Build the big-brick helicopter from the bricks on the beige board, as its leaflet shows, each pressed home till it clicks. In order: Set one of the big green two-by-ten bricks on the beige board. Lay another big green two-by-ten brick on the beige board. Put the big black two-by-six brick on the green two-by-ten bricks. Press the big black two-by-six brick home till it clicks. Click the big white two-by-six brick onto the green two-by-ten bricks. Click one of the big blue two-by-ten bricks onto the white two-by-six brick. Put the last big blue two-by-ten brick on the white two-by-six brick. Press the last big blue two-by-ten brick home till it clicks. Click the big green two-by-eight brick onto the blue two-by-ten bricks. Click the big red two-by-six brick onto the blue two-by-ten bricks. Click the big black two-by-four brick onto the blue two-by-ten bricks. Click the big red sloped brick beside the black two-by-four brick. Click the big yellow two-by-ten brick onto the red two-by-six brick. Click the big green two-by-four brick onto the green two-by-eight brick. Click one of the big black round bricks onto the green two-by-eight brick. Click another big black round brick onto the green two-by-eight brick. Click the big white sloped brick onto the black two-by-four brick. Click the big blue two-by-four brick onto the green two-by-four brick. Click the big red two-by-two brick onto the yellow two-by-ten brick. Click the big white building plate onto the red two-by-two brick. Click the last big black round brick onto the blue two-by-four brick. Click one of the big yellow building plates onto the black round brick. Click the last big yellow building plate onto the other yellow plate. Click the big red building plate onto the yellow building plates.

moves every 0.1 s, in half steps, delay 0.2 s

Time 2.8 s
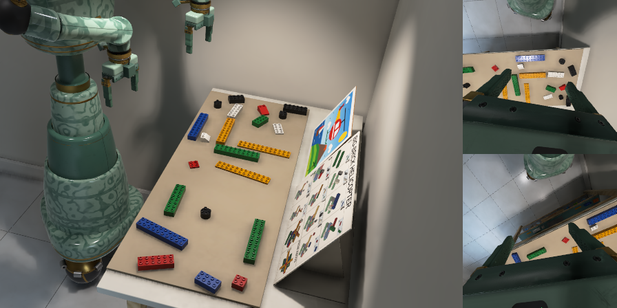C537 R428707588499600501549500587110e375627546 L483691656500600500549500587110e455661717

hold
B501499501
B504495503
B507490507
L500500496 B511485510
B515481513
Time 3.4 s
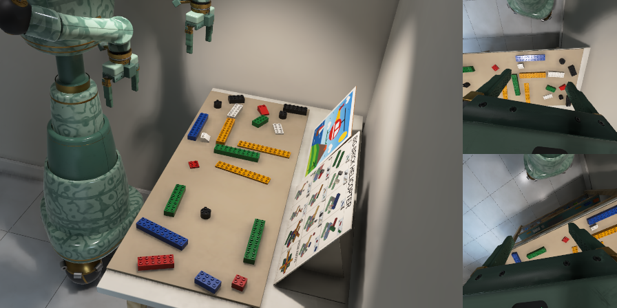C537 R429707586499600500548500588110e376627543 L484691655500600500548500588110e454661715

B518477516
B521473518
B523470520
B525467522
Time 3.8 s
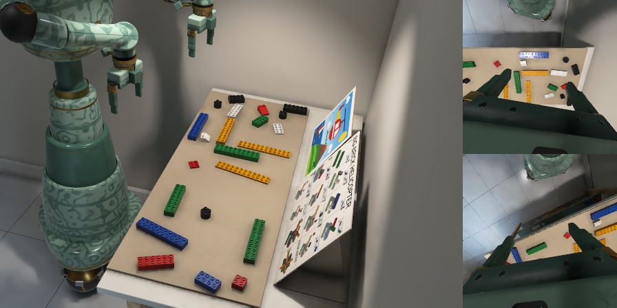C537 R435707576499600500544500590110e384627531 L486691648500600500544500590110e454661706

B527465524
B528464525
B528464525
R499498502 B529464525
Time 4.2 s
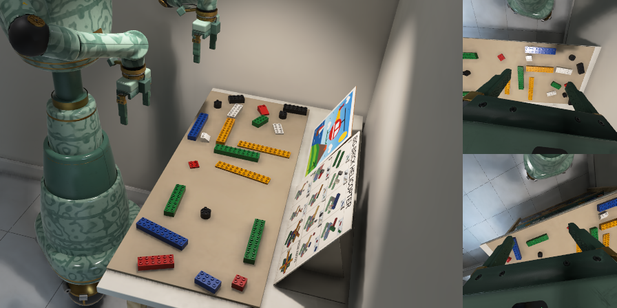C537 R444707562499600501538500593110e397627514 L491691637500600500537500593110e454661694

B528464525
B527465524
B525468522
B523470520
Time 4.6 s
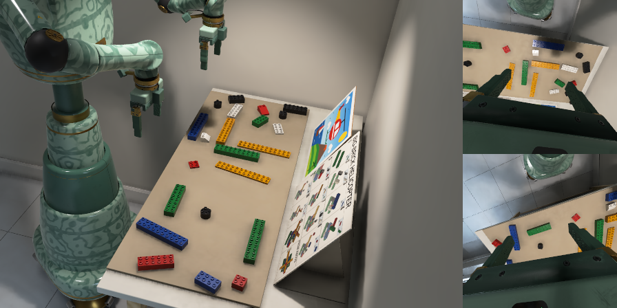C537 R456707549499600500530500595110e412627497 L496691627499600500530500595110e455661681

B521473518
B518477516
B514481513
B511486509
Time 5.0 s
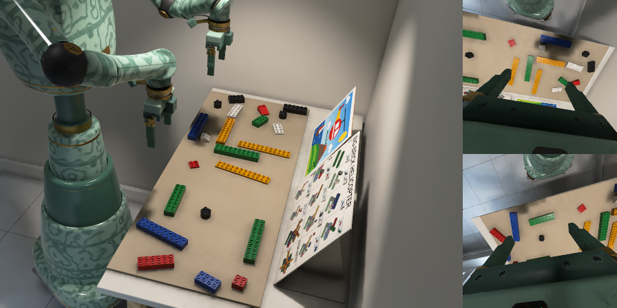C537 R465707539499600500525500597110e424627485 L501691619499600500524500597110e457661671

B507491506
B503495503
hold
hold
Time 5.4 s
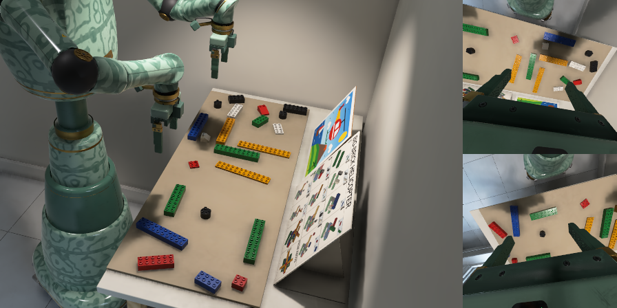C537 R468707536499600500523500597110e429627481 L502691617499600500522500597110e458661667

hold
hold
R511496492500512500500 L504500497500514500500e504496500
R526492482500526500500 L506500497500532500460e510490503
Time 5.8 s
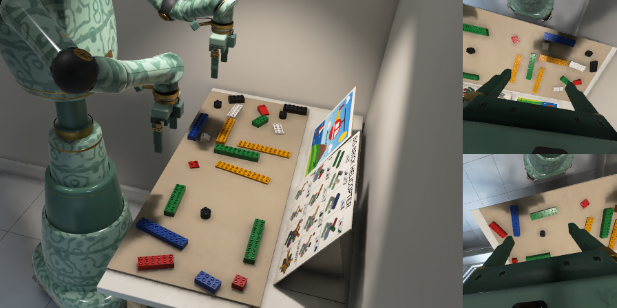C537 R468707536499600500523500597110e429627481 L502691617499600500522500597110e458661667

R548488467500548500500 L511498492500556500460e518482505
R569486453500570500500 L517498489500578500460e526472507
R584482443500586500500 L521500486500590500471e529466509
R591480438498594499500 L523498487500596500500e519478494
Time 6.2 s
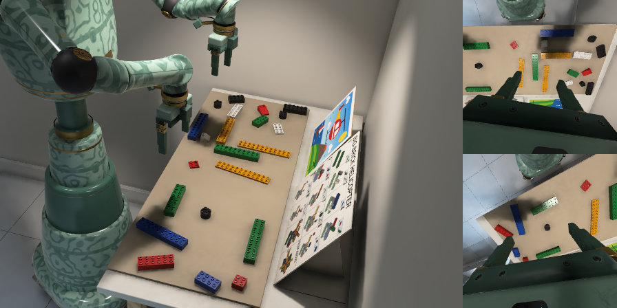C537 R478704529499600500556500583110e429627481 L505691615499600501559500581063e461657668

R592480436498596499500 L523498487498598499500e508498477
R592480436499594497500 L519498485498598499500e501506469
R587484441499588497500 L521498486501596498500e501506469
R577486446499578497460 L521500486501596498500e502504467
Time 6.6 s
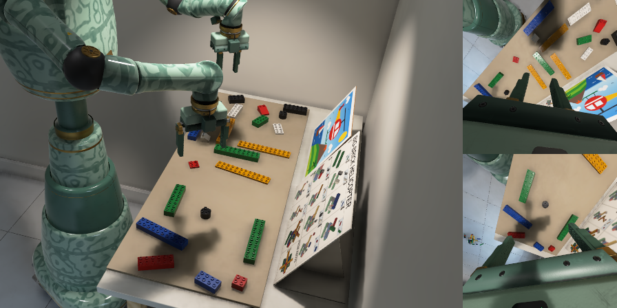C537 R499701515498600501597501525110e435627488 L510691612499600500598501519043e464655664

R555492462499558497460 L521504486500596500500e499504468
R535496478497534496460 L521506486500598500500
R517498489497516496465 L518512487501598498500
L521516486499596497500
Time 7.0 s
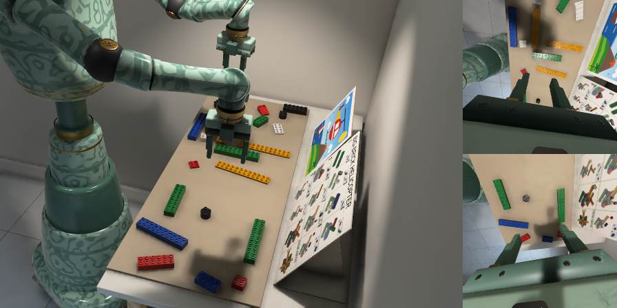C537 R511699507499600501598501480069e442627497 L515692609499600500585501448043e465655657

L521518486498596499500
L521518486498596499500
L521516486499594497500
L518514487499588497500
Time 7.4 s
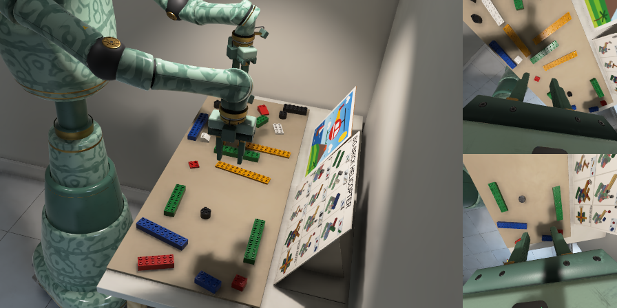C537 R512699506500600500598500478043e442627498 L520696606499600500528500404043e466654652

L514510492501566498500
L509506496501542498500
L504502497498520499500
hold
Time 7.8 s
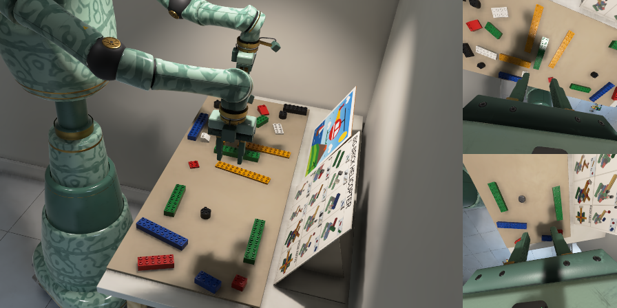C537 R512699506500600500598500478043e442627498 L523699604499600501478501403043e468651650

hold
hold
hold
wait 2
Le499508497
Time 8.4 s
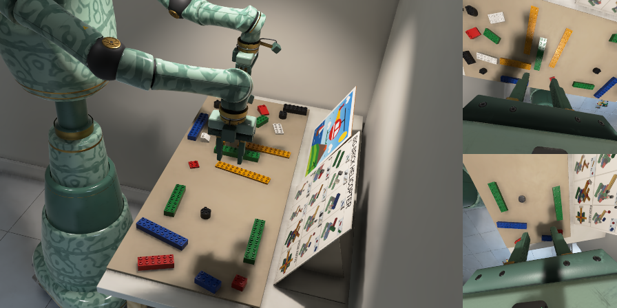C537 R512699506500600500598500478043e442627498 L523699604500600500475500403043e468651650

R500496500
R498496499e499506493 L498498499e503514499
Re500510488 Le505518503
Re500514488 Le507522504
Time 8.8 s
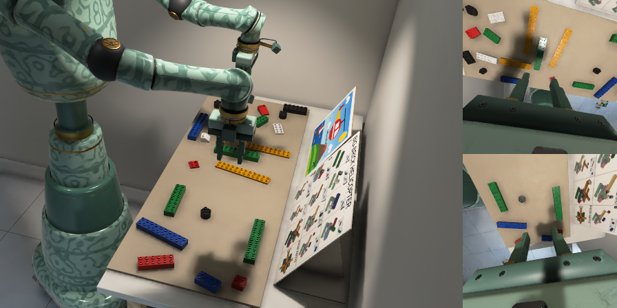C537 R512699506500600500598500478043e442627497 L523699604500600500476500403043e468653649

Re500512488 Le508522502
Re500514488 Le508524502
Re500516488 Le510524503
Re500516487 Le513524505
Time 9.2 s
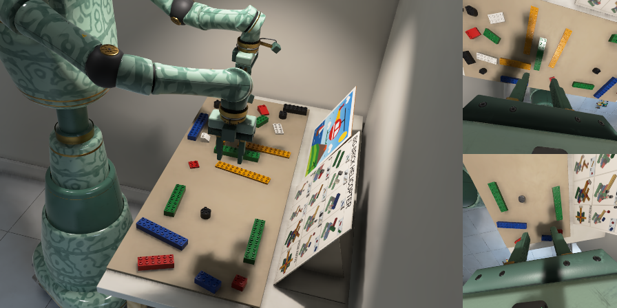C537 R512699506500600500598500478043e442631494 L523699604500600500475500403043e470658650

Re500518487 L499498502e515526506
Re500520487 Le517524507
Re502520488 Le519520508
R497498501e501520489 Le519518508
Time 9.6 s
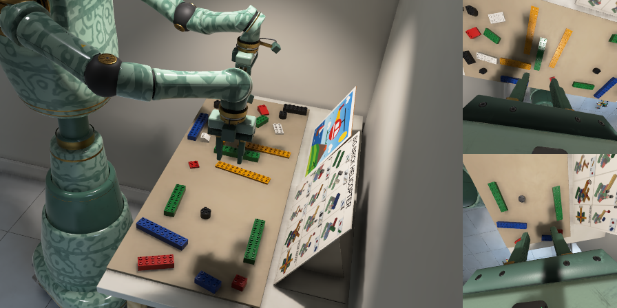C537 R512699506500600500598500478043e442635491 L523699604500600500475500403043e473664652

R497498501e501518489 Le519516511
Re503518490 Le521514512
Re503518490 Le523512512
Re503520490 Le522508514
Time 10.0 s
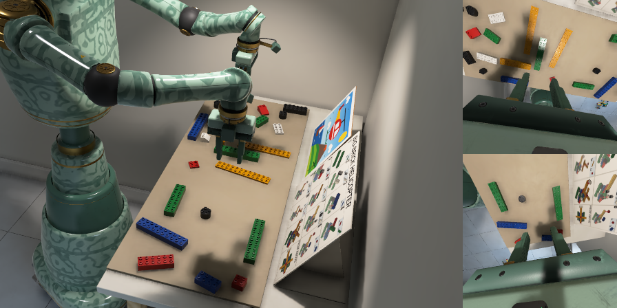C537 R512699506500600500598500478043e442639488 L523699604500600500476500403043e477668654

Re502520492 Le522506514
Re504518493 L497498501e520506513
R497500501e504518493 L497500501e519506511
Re504516493 Le519506511
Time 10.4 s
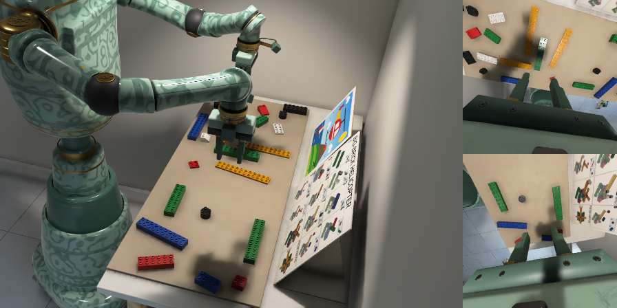C537 R512699506500600500598500478043e443643486 L523698604500600500476500403043e482670657

Re504518493 Le519506511
Re504516493 Le518504510
R497500501e505512496 L500500500e512502507
Re504510497 Le509502505
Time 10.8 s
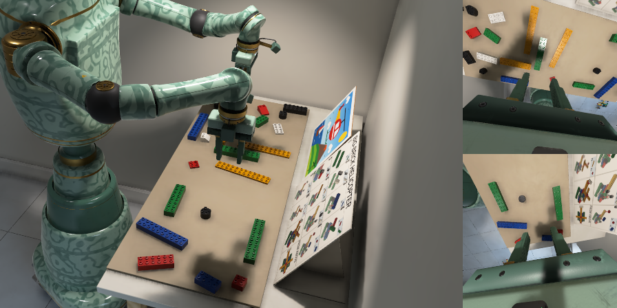C537 R512699506500600500598500478043e443647484 L523699604500600500476500403043e486671659

R498502499 L497500501
R500502500e503506499 Le505502503
hold
hold
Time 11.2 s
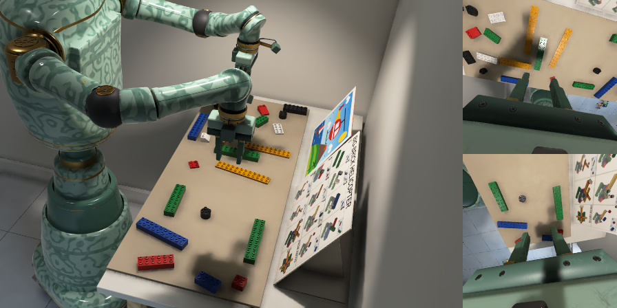C537 R512699506500600500598500478043e443649483 L523698604500600500476500403043e487671660

hold
hold
hold
hold
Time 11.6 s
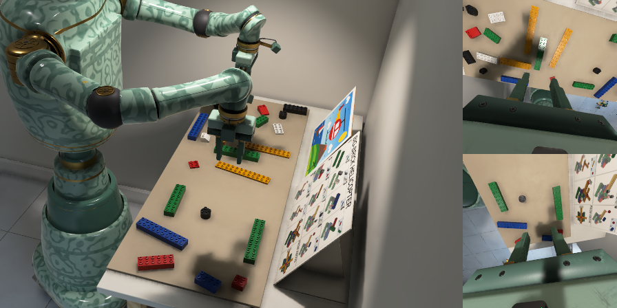C537 R512699506500600500598500478043e443649483 L523699604500600500476500403043e487671660

L498502499
R497508501e503504499 L498510499e503498506
R498520499e502510496 L500520500e508500514
R500532500e503520495 L502530501e510508515
R503540499e506528494 L502540501e510518515
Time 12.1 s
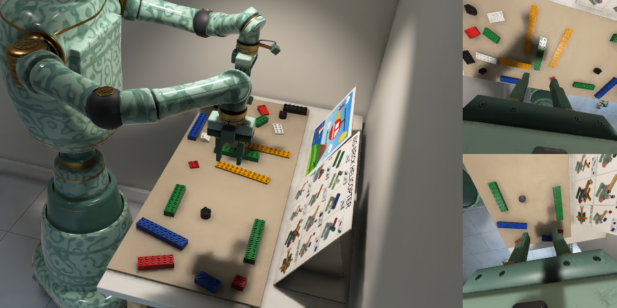C537 R512701506500600500598500478043e444650483 L523701604500600500476500403043e488671662

R500546500499500502500e506534494 L499546502e511526513
R498550499e505538491 L497548501e512530511
R500542500e504536489 L500542500e511530508
R499538502e504536489 L500538500e512528507
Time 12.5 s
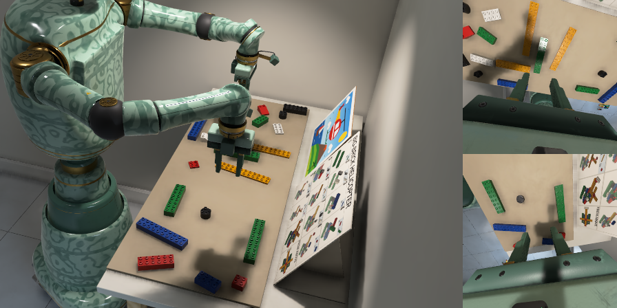C537 R512712506499600500598500478043e445657481 L523711604500600500476500403043e490677665

R497538501e504536489 L499540502502500501500e512530507
R498540499502500501500e504538489 L497540501e512532507
R500542500e506540489 L498542499e512534507
R500542500e506540489 L500542500499500502500e511534508
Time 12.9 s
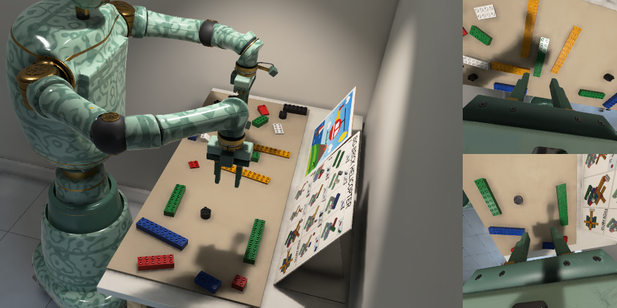C537 R512721506499600500598501478043e446666479 L523721604500600501476501403043e493684666

R500540500e506538489 L499538502e511532508
R497536501e506536489 L500534500e512530507
R497536501e504536489 L498538499e512532507
R500536500e506536489 L498538499e512532507
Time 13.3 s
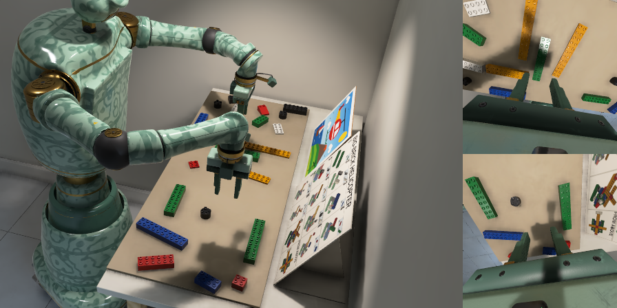C537 R512730506499600500598501478043e447674476 L524730604499600500476500403043e496691668

R500538500e506536489 L499538502e512532507
R497538501e506538489 L499536502e512532507
R497536501e506538489 L497536501e512532507
R500534500e506534489 L498534499e512528507
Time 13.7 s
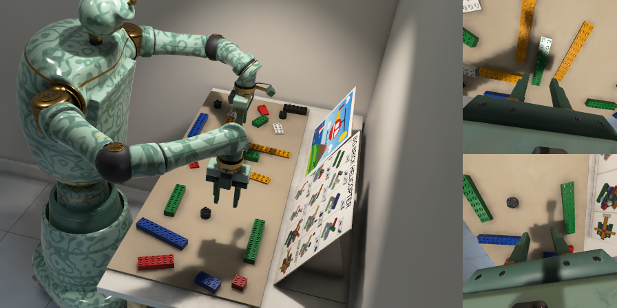C537 R512739506499600500598501478043e448682474 L523738604499600500476500403043e498698669

R500534500e506534489 L500534500e512528507
R498532499e504534489 L499532502e512528507
R497532501e504534489 L497532501e514526508
R497530501e507534488 L497530501e515524506
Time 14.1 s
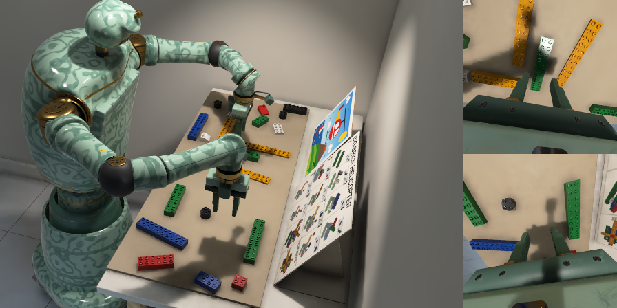C537 R512746506499600500598501478043e449690472 L523746604499600500476500403043e501705671

R497524501e505532487 L497524501501500498500e515522506
R497512501499500497500 L498512499e511510506
R497500501 Le503498504
R497496501500500500500 L497498501
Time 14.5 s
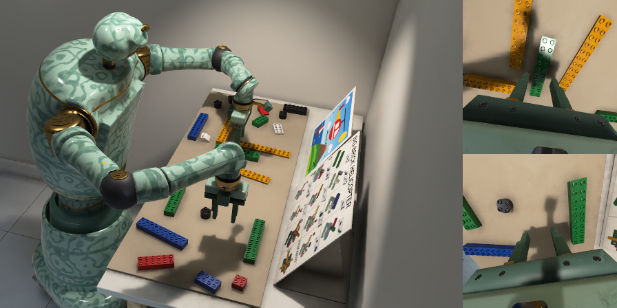C537 R512752506500600500598500478043e450697469 L523751604500600500476500403043e504709672

hold
hold
hold
hold
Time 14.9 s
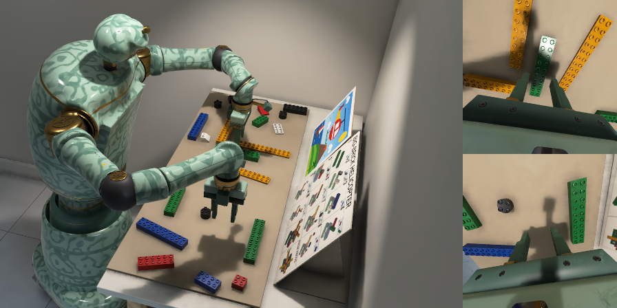C537 R512751506500600500598500478043e450696469 L523751604500600501476501403043e504708672

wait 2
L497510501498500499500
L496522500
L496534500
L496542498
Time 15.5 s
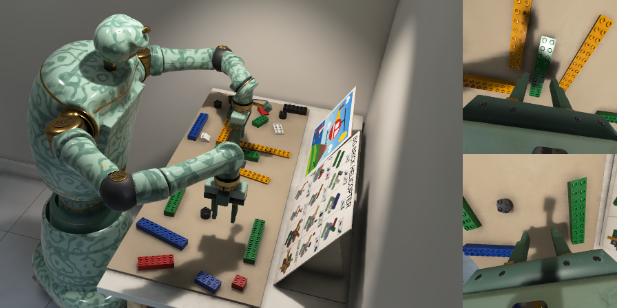C537 R512751506500600500598500478043e450696469 L523753604500600500476500403043e504710673

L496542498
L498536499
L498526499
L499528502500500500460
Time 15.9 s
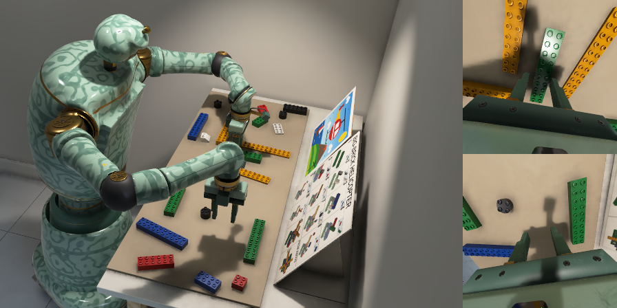C537 R512751506500600500598500478043e450696469 L522761603500600500476500403043e503716673

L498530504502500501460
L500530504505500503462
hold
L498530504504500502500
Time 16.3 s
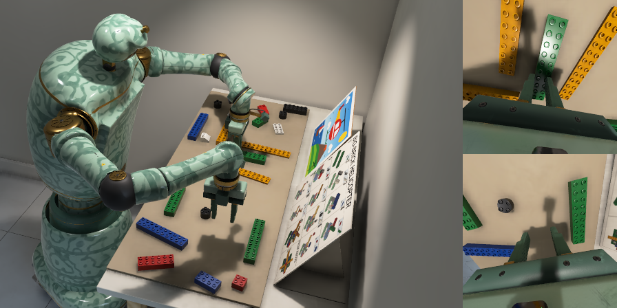C537 R512751506500600500598500478043e450696469 L522761603501600497476498403006e503716673

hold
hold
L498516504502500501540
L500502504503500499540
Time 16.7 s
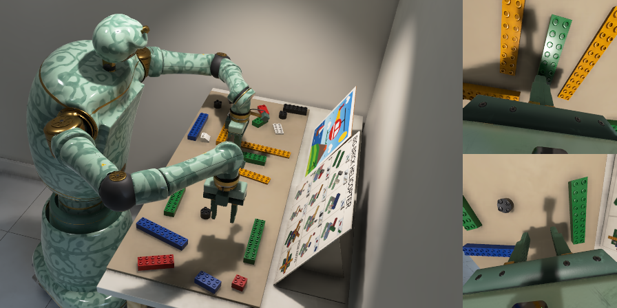C537 R512751506500600500598500478043e450697469 L522761603501600498476499403000e503716673

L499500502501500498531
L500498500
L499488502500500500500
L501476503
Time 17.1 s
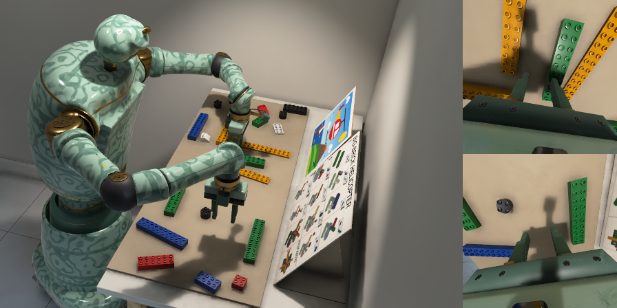C537 R512751506500600500598500478043e450696469 L522761604501600499476499403043e503716673

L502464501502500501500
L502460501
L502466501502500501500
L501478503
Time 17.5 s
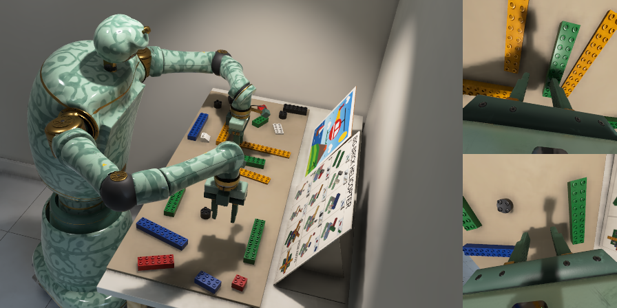C537 R512751506500600500598500478043e450696469 L523755604501600499475499403043e504711673

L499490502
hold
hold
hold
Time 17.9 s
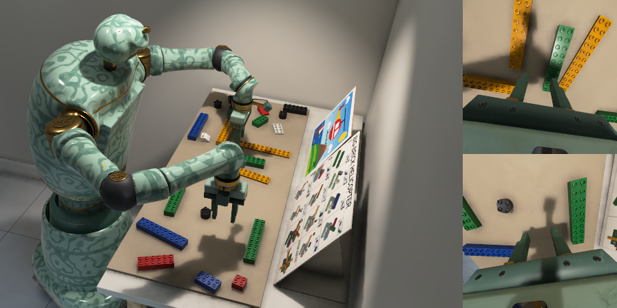C537 R512751506500600500598500478043e450696469 L523751604500600500475500403043e504708673

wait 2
R511502497 L502500492
R526504494 L506502481500498500500
R548508487 L513510468500496500500
R567510482 L515514460500496500500
R577512480 L512514466500496500500
